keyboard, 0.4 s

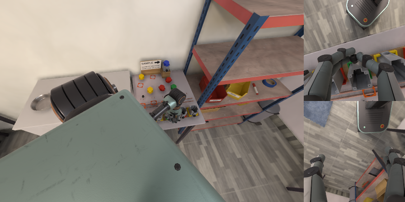R 261 696 -187, 1 100 0, -63 0 78, 126, tips 0 -75 146, 12 74 147, -12 74 147. L 140 717 302, 2 99 -17, -98 6 18, 7, tips 0 13 144, 12 -6 143, -12 -16 147. Base. Head 51 57. Camera 795, 0 84 54, 100 0 0

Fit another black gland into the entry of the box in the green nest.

L> d1 f31 w3 e1 x7
